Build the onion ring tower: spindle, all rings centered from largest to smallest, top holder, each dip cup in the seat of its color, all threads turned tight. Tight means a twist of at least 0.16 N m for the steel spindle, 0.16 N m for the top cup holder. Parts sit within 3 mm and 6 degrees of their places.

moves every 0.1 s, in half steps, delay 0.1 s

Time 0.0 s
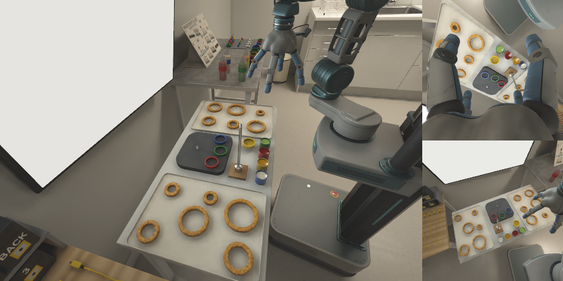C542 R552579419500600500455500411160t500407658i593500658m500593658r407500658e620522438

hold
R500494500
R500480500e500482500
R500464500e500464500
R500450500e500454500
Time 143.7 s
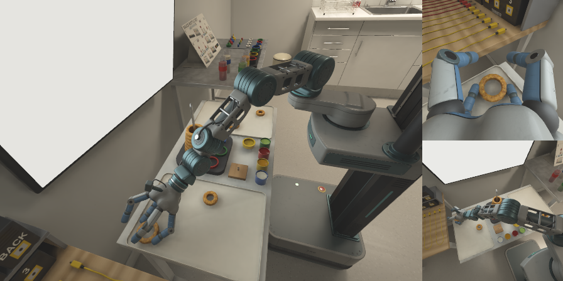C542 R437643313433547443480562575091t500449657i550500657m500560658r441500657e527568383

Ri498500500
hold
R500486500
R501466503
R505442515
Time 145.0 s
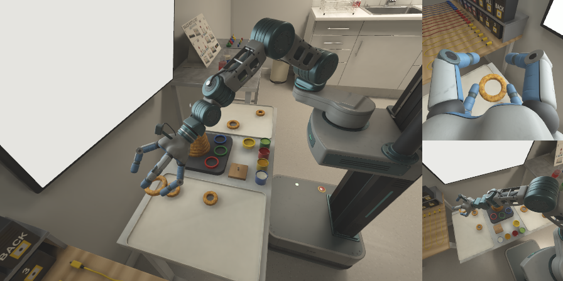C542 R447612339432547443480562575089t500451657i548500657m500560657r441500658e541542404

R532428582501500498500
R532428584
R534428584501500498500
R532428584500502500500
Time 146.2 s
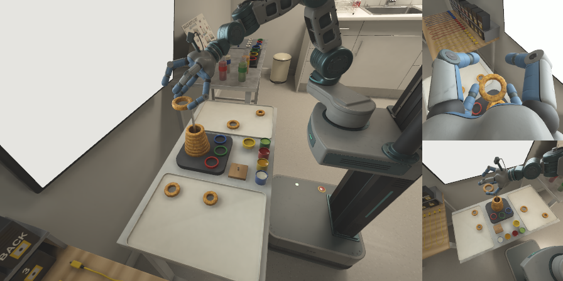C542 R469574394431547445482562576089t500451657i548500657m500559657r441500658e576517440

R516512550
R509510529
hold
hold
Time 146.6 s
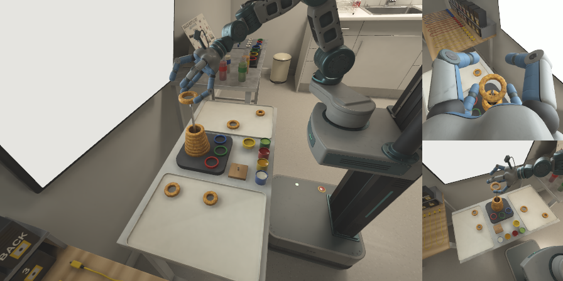C542 R472576403431547445482562576089t500451657i548500657m500559657r441500658e580517445

hold
hold
hold
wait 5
R502518501
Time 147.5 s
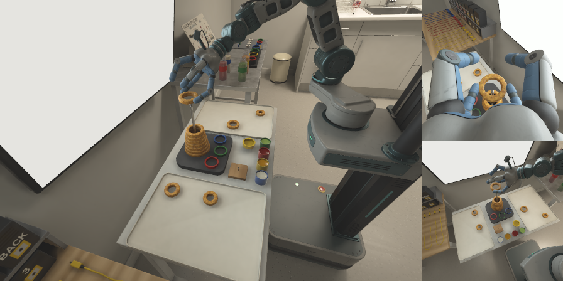C542 R471576403431547445482562576089t500451657i548500657m500559657r441500658e580517445

R504538501
R504564501
R504584501
R502598501
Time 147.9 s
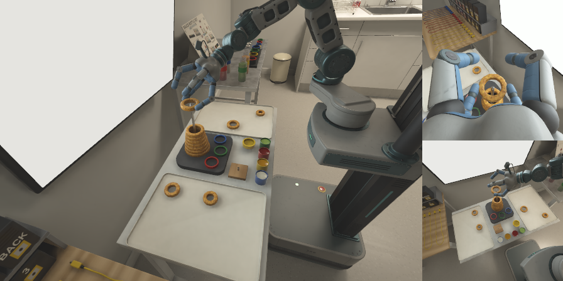C542 R472585403431547445482562576089t500451657i548500657m500559657r441500658e577519445

R501600503e459544507
R501588503
R501570503
R500548500
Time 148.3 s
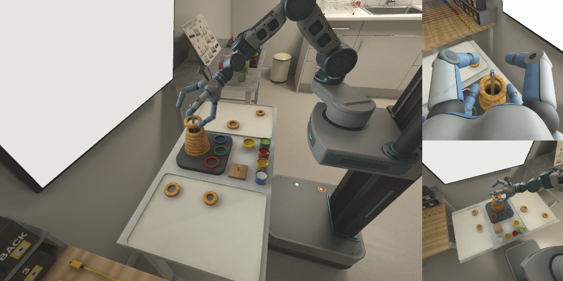C542 R472605403431547445481562576089t500451657i548500657m500559657r441500658e569527446

R500532500
R502514501
hold
hold
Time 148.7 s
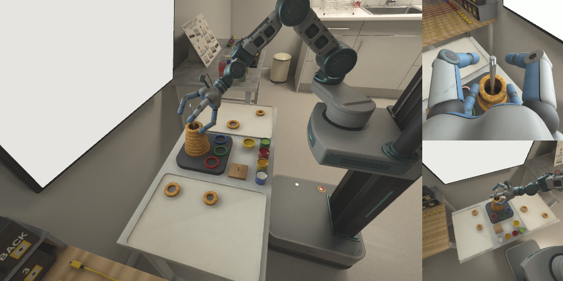C542 R472611403431547445482562576089t500451657i548500657m500559657r441500658e565531447

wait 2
Rt500498501i502500501m500493500r507500500
Rt500492501i508500501m500498500r502500500
Rt500488501i513500501m500502500r497500500
Rt500489500i513500500m500503500r496500500
Rm500503500
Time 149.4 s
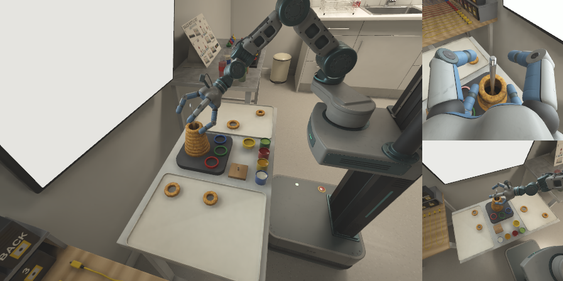C542 R472611403431547445482562576101t500442658i557500658m500561658r439500658e565531447

hold
Rm500501500
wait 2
R500486500t500494500i506500500m500505500r495500500
R504472501498502499500m500506500r494500500
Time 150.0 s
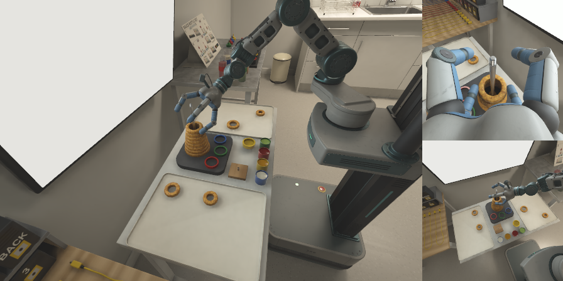C542 R472611403431547445482562576107t500438657i563500658m500563658r437500658e565531447

R513478511498504499500t500494500i506500500r494500500
R526496522500506500500t500498500i503500500r497500500
R543514539500510500500i501500500
R558524551500512500500m500499500
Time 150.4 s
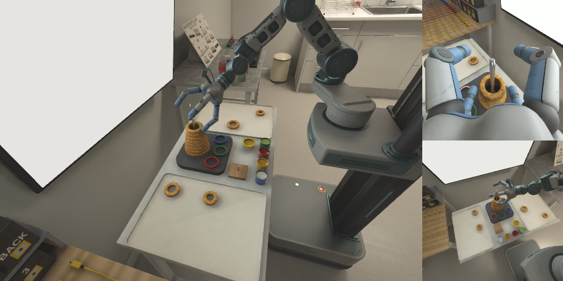C542 R475607406430547447484563576119t500431657i569500658m500569658r431500658e570528447

R570532561500514500500m500499500r501500500
R574536567500516500500m500499500r499500500
R576540567500518500500t500503500i496500500m500496500r503500500e546508527
R574544567500518500500t500502500i498500500m500499500r502500500
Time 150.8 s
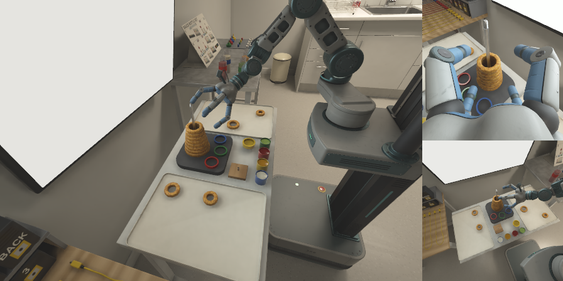C542 R489613418424547454492562578118t500431657i569500658m500568658r431500658e578527452

R572548566500518500500t500503500i496500500m500496500r504500500
R569548567501516498500t500501500i499500500m500501500r501500500
R571548568501516498500m500501500
R571544568500518500500m500501500
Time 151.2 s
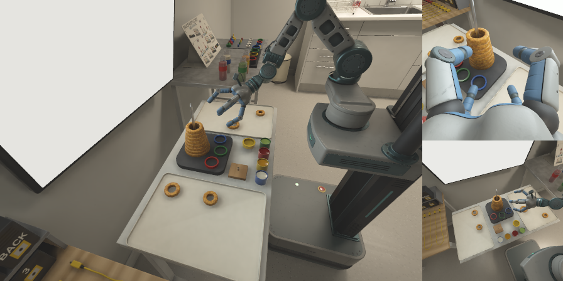C542 R504623432419547465502562578113t500434657i566500658m500565658r434500658e585530459

R566540564500516500500
R557536554500514500500e542534536
R543528541498510499500
R529518527498506499500
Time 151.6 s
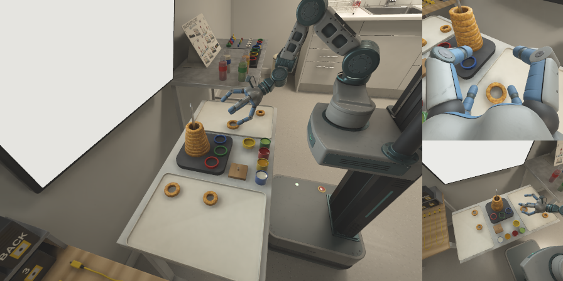C542 R518631446416547475511562578114t500434657i566500658m500566658r434500658e593537467

R512508515
hold
R500500500
hold
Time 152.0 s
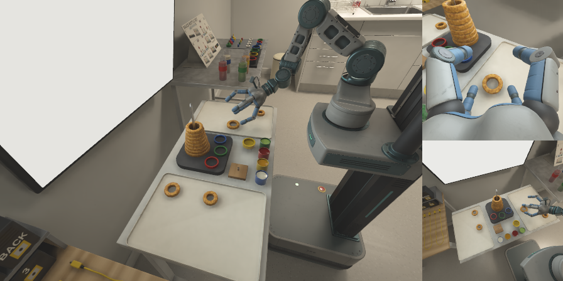C542 R521633450415547476513563577114t500434657i566500658m500566658r434500658e596539470

R500500500
R494504498
R485512495
R477522494502502501500
R473534492
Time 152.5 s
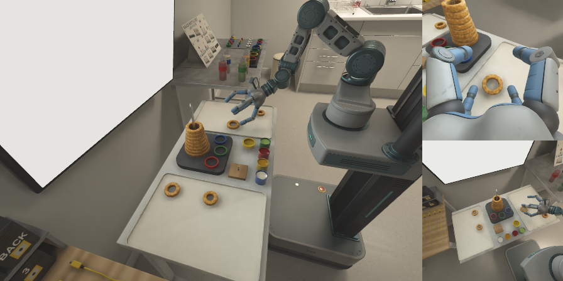C542 R520635449415547476513563577114t500434657i566500658m500566658r434500658e594540470

R477534494500500500500
R489530496
R498522499t500512500i489500500m500488500r510500500
R500512500
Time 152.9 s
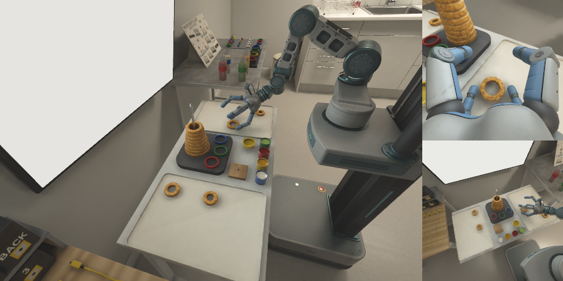C542 R516641448415547477514562577114t500434657i566500658m500566658r434500658e588547470

R500508500t500512500i489500500m500488500r510500500
R500506500t500512500i488500500m500488500r511500500
R500504500t500512500i488500500m500501500r499500500
Rt500501500i497500500m500499500r501500500
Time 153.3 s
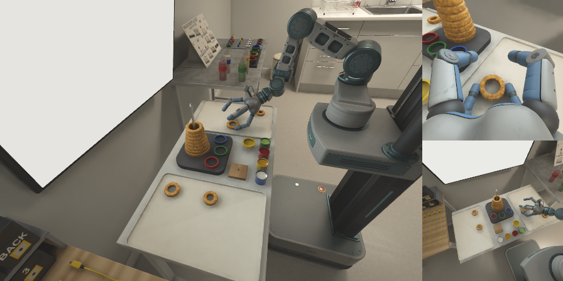C542 R516643448415547477514562577087t500449658i553500658m500556658r443500658e587549471

Rt500498499i500500499m500495499r504500499
Rr505500499
hold
hold
R501482498
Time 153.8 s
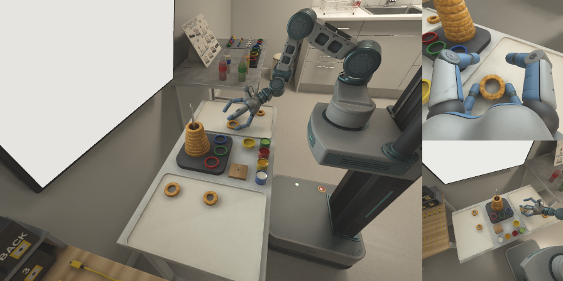C542 R516644448415547477514562577085t500452657i549500657m500556658r442500658e587549471

R499460497
R489434490500498500500
R480418480500494500500e520422462
R468410465500490500500
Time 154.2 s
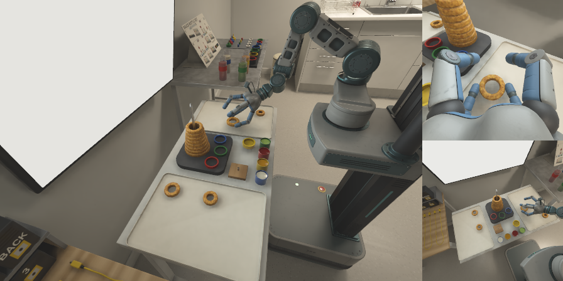C542 R515636447415547477513562577085t500452657i549500657m500556658r442500658e588541469

R459408455500488500500
R452410451500486500500
R450410450500486500500
R452408449500486500500
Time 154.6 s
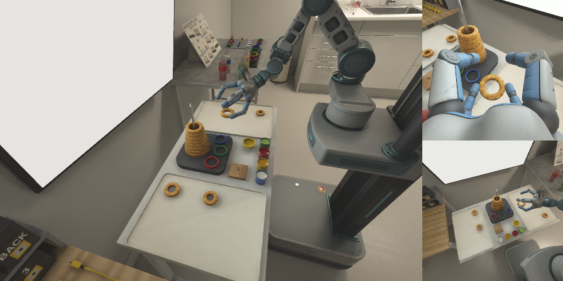C542 R507617439417547470507562578085t500452657i549500657m500556658r442500658e592526459

R452408449500486500500
R452410451500486500500
R452410451500486500500
R454410450500486500500
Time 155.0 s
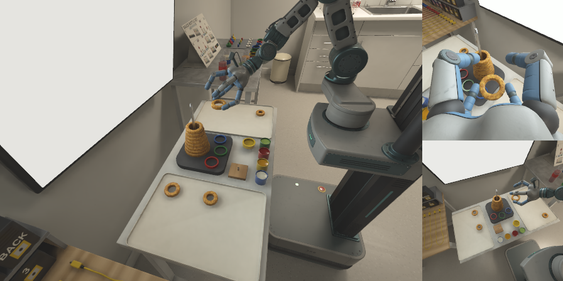C542 R497598428421547461499562578085t500452657i549500657m500556658r442500658e595516451

R452412449500486500500
R446420443499484502500
R439434440499484502500
R433462438500486500500e446514489
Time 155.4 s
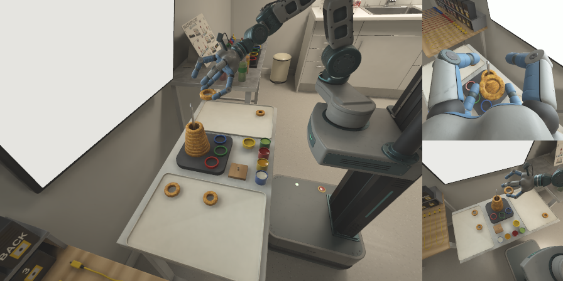C542 R487580417425547453491562578085t500452657i549500657m500556658r442500658e594513447

R434488442500488500500
R450504457499490502500
R466510471499494502500
R485508488
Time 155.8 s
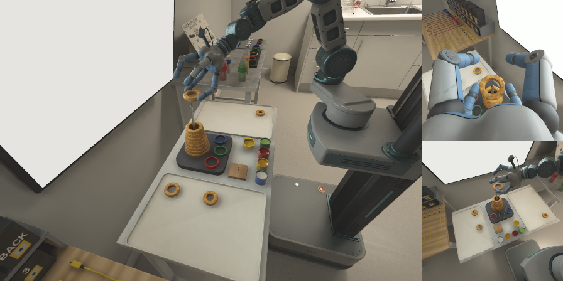C542 R474576405430547446483563576085t500452657i549500657m500556658r442500658e582516445

hold
R500500500
hold
hold
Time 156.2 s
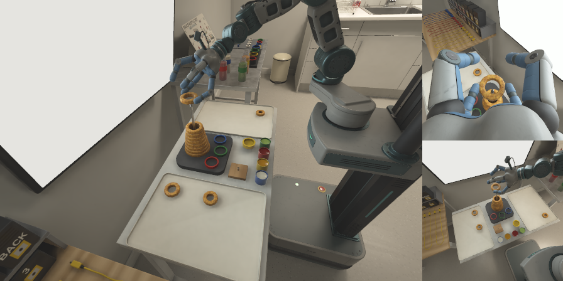C542 R472576403431547445483563576085t500452657i549500657m500556658r442500658e580517445

hold
hold
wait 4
R502516501
R504534501
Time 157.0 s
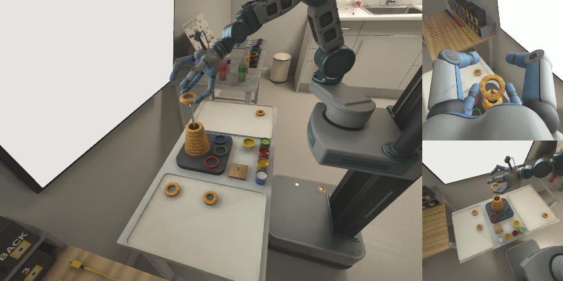C542 R472577403430547445483563576085t500452657i549500657m500556658r442500658e580517445

R503558503
R503574503
R501586503
R500588500
